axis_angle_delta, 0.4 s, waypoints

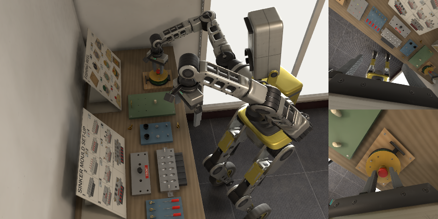R 227 -587 902, 0 0 -100, 48 -88 0, 34. L 446 40 1303, 0 0 -100, 0 -100 0, 110. Base. Camera 861 649 2166, -31 -58 -76, -86 50 -3

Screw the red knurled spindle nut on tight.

right position: 0.0 0.0 -0.1; rotation: 0.00 0.00 1.00 53.9
left position: 0.0 0.0 0.0
base: 0.0 0.0 0.0
